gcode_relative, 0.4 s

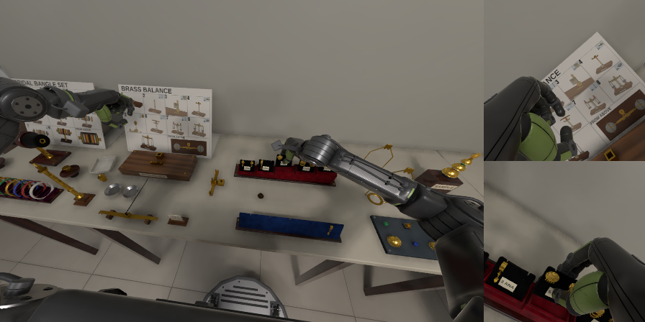R 554 -109 97, 16 14 -98, 99 1 16, 7, tips 15 35 124, 24 56 126, 6 57 125, -10 43 56, -22 42 51. L 503 412 270, 37 -7 -93, -91 17 -37, 6, tips 18 -32 106, 18 -63 108, 6 -43 74, -10 -40 66, -22 -40 59. Base. Camera 102 11 552, 68 7 -73, 11 -99 0

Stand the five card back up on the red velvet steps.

T1 G91 G1 X-1.0 Y-3.7 Z-3.1 A0.3 B0.9 C-1.0 S0.0
T2 G91 G1 X0.0 Y0.0 Z0.0 A0.0 B0.0 C0.0 S6.2
